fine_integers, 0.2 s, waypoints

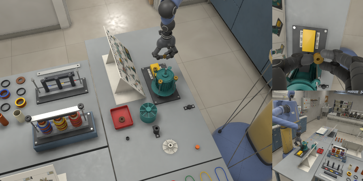R 591 -474 168, -2 0 -100, -100 -5 2, 12, tips 0 -20 158, 15 15 160, -15 14 160. Base. Camera 1033 484 1357, -15 -54 -83, -96 27 0
59054,-47442,16795,22647,-21495,-224,1190,0,-1969,15836,1517,1549,15989,-1517,1392,15973,0,0,0

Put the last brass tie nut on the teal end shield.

58846,-43054,19470,22825,-21264,-355,0,0,-1536,15635,1517,1138,15802,-1517,1076,15807,-1,1,-4
